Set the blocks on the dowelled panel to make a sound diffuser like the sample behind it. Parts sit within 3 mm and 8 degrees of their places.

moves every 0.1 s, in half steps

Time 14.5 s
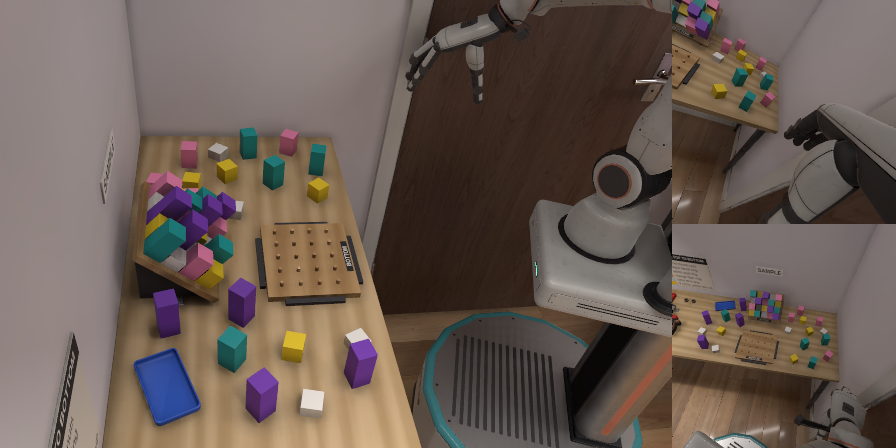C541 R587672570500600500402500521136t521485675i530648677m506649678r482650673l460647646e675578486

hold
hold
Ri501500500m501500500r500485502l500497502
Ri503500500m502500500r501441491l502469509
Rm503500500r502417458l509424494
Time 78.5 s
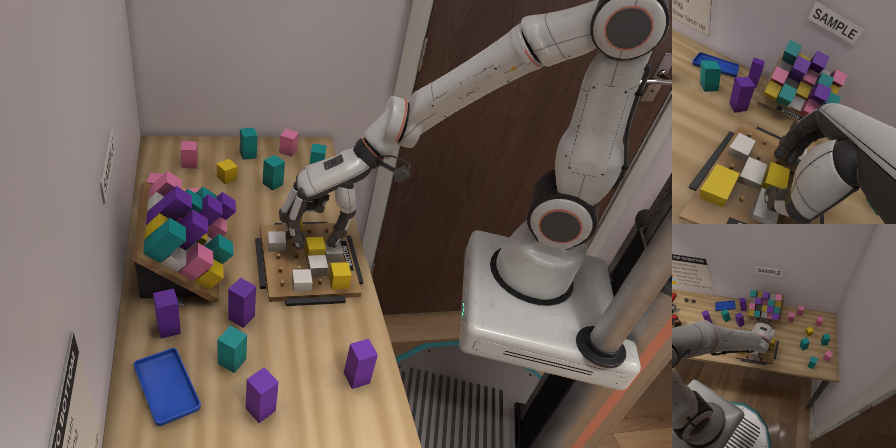C541 R515708469497598482401495491045t522533676i534600678m509600678r486557593l469555584e619578460

R492428510502504499500
R483418521502508499500
R467428540502516499500
R450448562504526499500
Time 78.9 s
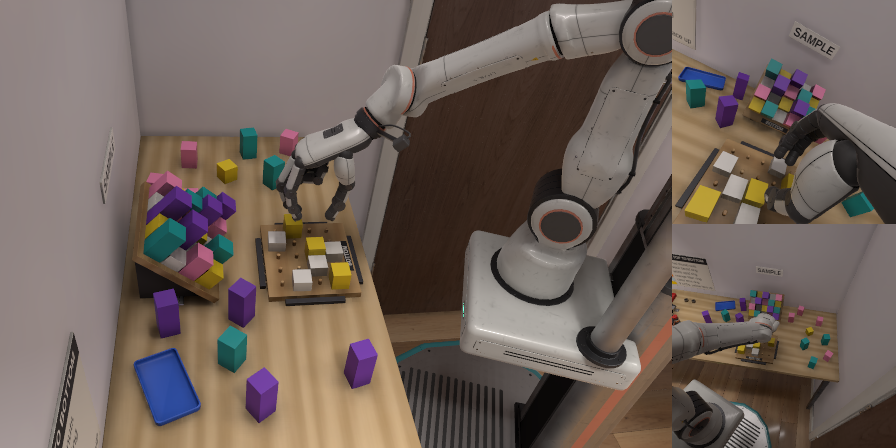C541 R511692474496599484400495497045t522533676i534600678m509600678r486557594l469556584e627577456

R437472576506532498500
R432486580506534498500
R432496580508536498500
R432498580508536500500
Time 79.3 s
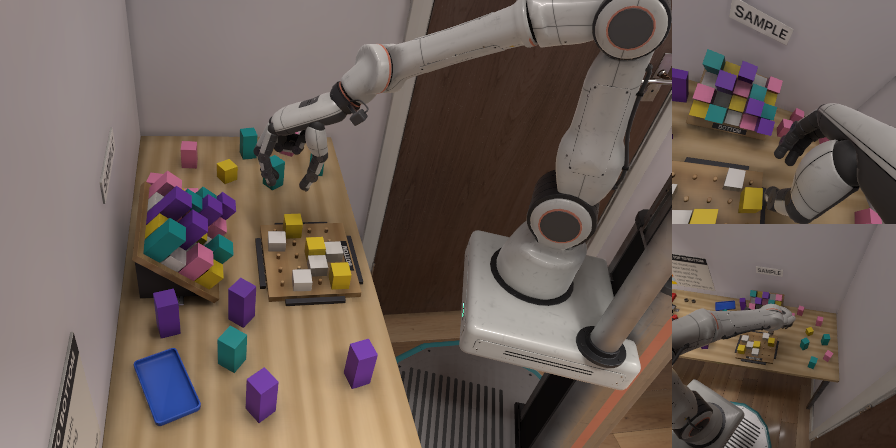C541 R496688491494599488403497523045t522533676i534600678m509600678r486557594l469556584e617578461

R433498577508534500500
R437498574508532500500
R437500574510532497500
R435500577510534497500
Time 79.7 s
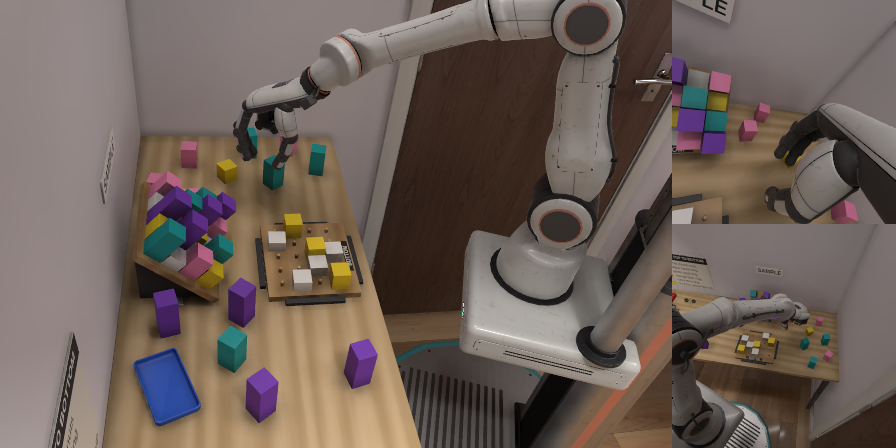C541 R482688508494600494411498546045t522533676i534600678m509600678r486557594l469556584e604581466

R432502580510536497500
R432506582510536497500
R436518579508534498500
R443536568508530498500
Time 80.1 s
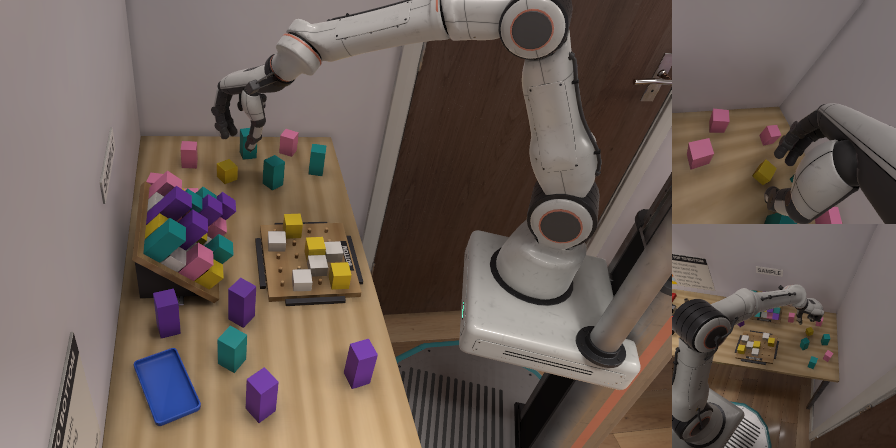C541 R467690526496600499426498567045t522533676i534600678m509600678r486557594l469556584e587588473

R458558552508522498500
R475574529506514498500
R490574511
R499562502
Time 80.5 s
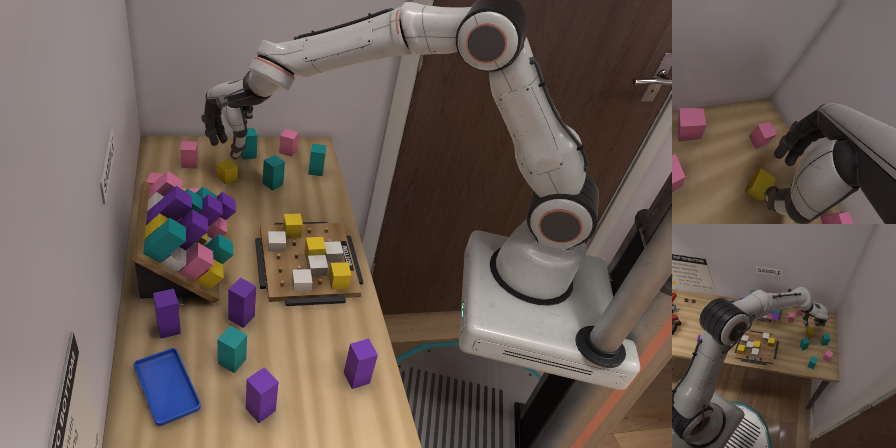C541 R460704534498600501435498576045t522533676i534600678m509600678r486557594l469556584e574597477

R501540498
R503518497
hold
hold
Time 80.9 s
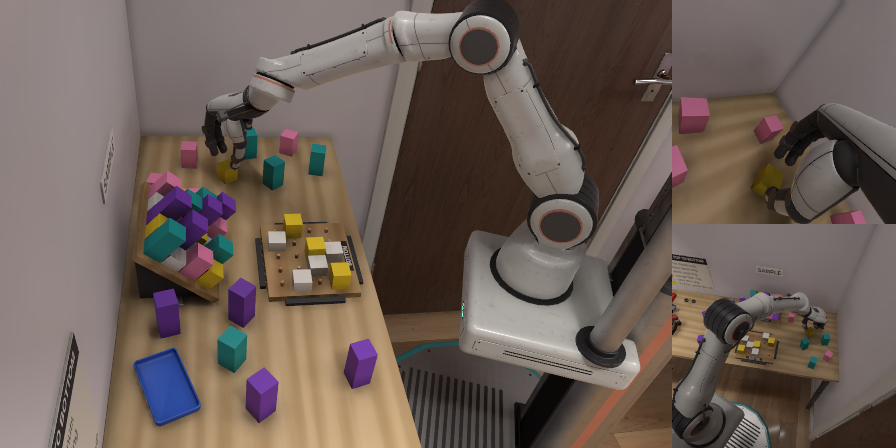C541 R460709534498600502434497575045t522533676i534600678m509600678r486557594l469556584e573598478

hold
R502516499
R502532501
R502536501
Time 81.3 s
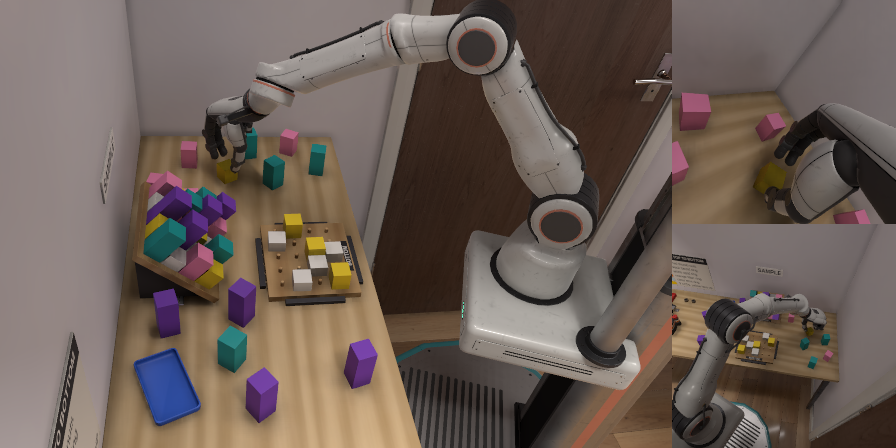C541 R460713534498600502434497575045t522533676i534600678m509600678r486557594l469556584e572599478

R502528501t500502500i500496500m500497500
R504518501t500505500i500494500m500495500
R504508499i500494500m500495500
R502502499t499504500i500493500m500495500
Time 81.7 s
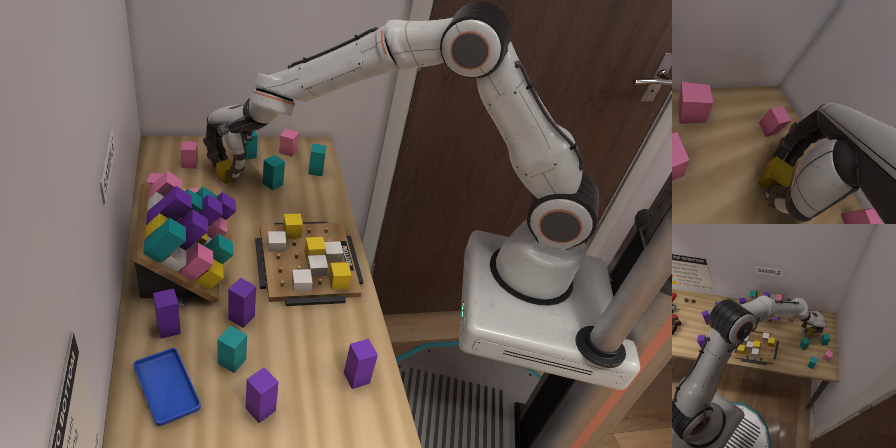C541 R461717534498600502434497575036t522537676i534594678m509595678r486557594l469556584e570601479

Rt499504500i500494500m500495500
R502498499500502500500t500499500i500499500m500495500
Rt501507499i499496499m500497499r500500499
Rt502520495i498490497m499493497r500500496l501501497
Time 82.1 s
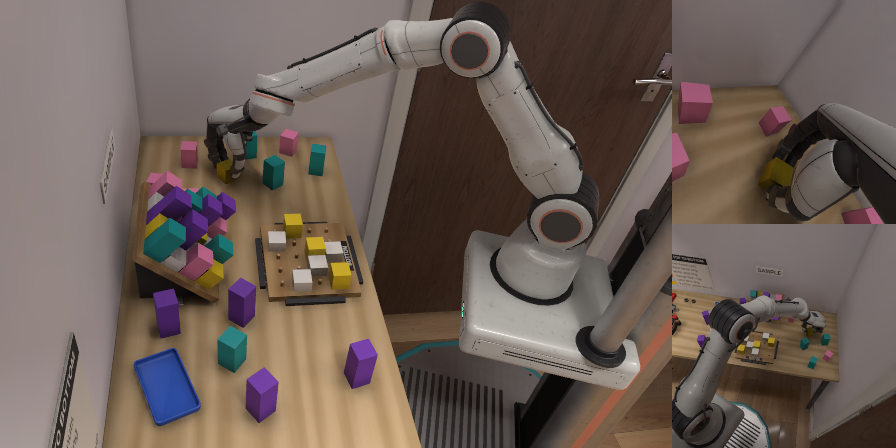C541 R461717534498600502435497576033t521537677i534591679m509592678r486557594l469556584e570601479

Rt503532490i498484495m499488494l501501496
Rt503533489i498483494m499486494r500500496
R502496499t503534489i498481494m499484494r500500496l501501496
R502490499t503533489r500500496
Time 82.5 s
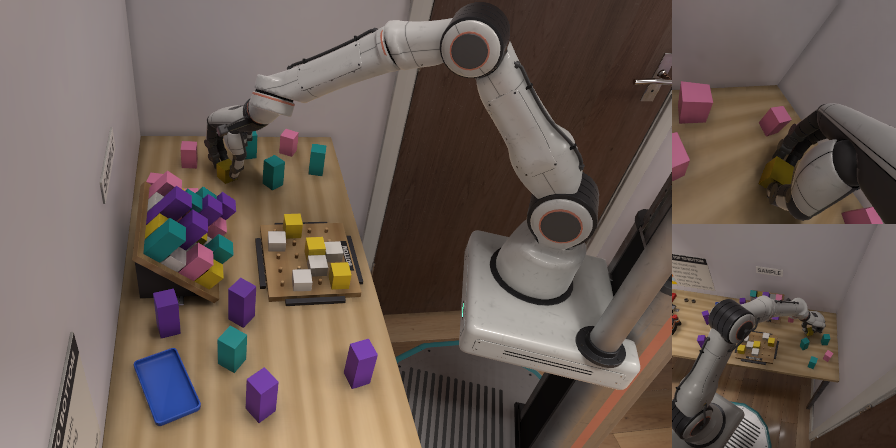C541 R461717534498600502435497576030t521540676i534590678m509591678r486557588l470557580e570601479

R503472497r500501496l500501497
R506456490500502500500r500501496l500501497
R516448467500506500500
R529454443500512500500r499501496l500501497
